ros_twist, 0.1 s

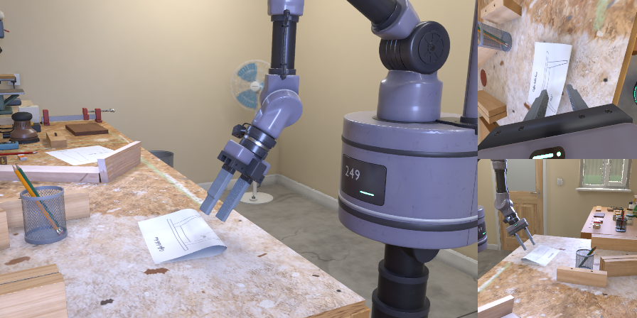R 500 -50 49, 55 -5 -83, -79 -35 -51, 45. Camera 863 793 368, -43 -87 -22, -90 44 0

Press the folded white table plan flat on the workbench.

twist: {linear: {x: -0.015, y: -0.004, z: 0.024}, angular: {x: -0.27, y: 0.42, z: 0.53}}
gripper: {position: 0.045}
